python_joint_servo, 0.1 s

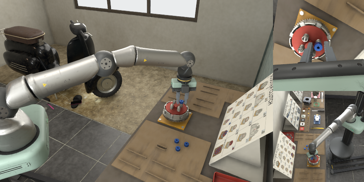R joints -7 76 -25 30 25 77 104, 774 12 883, 0 0 -100, 94 -33 0, 28. Torso joints 542. Base. Camera 289 -691 1506, 28 78 -56, 94 -35 -3
arm.servo_j([-0.124, 1.319, -0.437, 0.524, 0.434, 1.345, 1.814])
arm.gripper.move(0.028)
torso.move(0.542)
base.move(0.000, 0.000, 0.000)

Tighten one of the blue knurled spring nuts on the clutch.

arm.servo_j([-0.108, 1.313, -0.370, 0.521, 0.368, 1.341, 1.321])
